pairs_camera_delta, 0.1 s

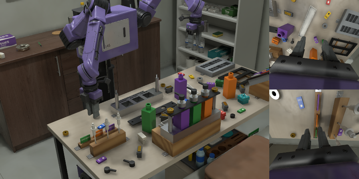R -183 105 1491, 4 88 48, 76 28 -58, 24. L 330 -253 1857, 4 88 47, 76 -33 56, 50. Base. Camera 926, -5 -88 -47

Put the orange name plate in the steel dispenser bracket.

R: position x=+11 y=+36 z=+14 rotation rx=-0.1 ry=+8.0 rz=+4.2 | L: position x=+30 y=-5 z=+49 rotation rx=+0.2 ry=-0.2 rz=-0.4 | base forward=+0 left=+0 turn_left=+0.0
